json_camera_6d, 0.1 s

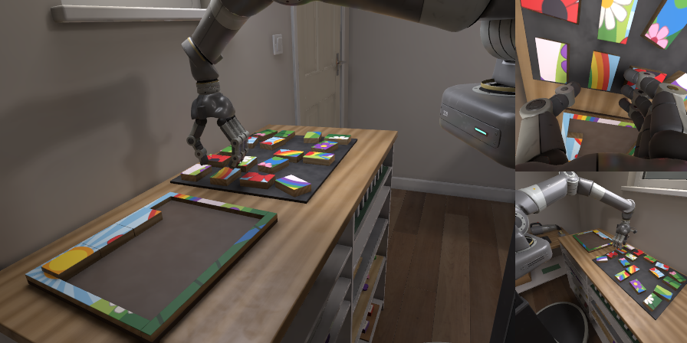R -103 -38 966, 12 93 34, 95 0 -32, 73, tips 0 -49 176, 30 47 178, 0 47 178, -30 47 178. Base. Camera 385, -8 -93 -36
{"arm": {"position": [-0.103, -0.038, 0.966], "rotation": [0.304, -0.362, 0.881, 0.946, 0.003, -0.325], "gripper": 0.073, "thumb": [0.000, -0.049, 0.176], "index": [0.030, 0.047, 0.178], "middle": [0.000, 0.047, 0.178], "ring": [-0.030, 0.047, 0.178]}, "base": [0.000, 0.000, 0.000]}

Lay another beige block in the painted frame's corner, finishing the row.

{"arm": {"position": [-0.095, -0.035, 0.979], "rotation": [0.432, -0.360, 0.827, 0.895, 0.056, -0.443], "gripper": 0.074, "thumb": [0.000, -0.050, 0.176], "index": [0.030, 0.048, 0.178], "middle": [0.000, 0.048, 0.178], "ring": [-0.030, 0.048, 0.178]}, "base": [0.000, 0.000, 0.000]}
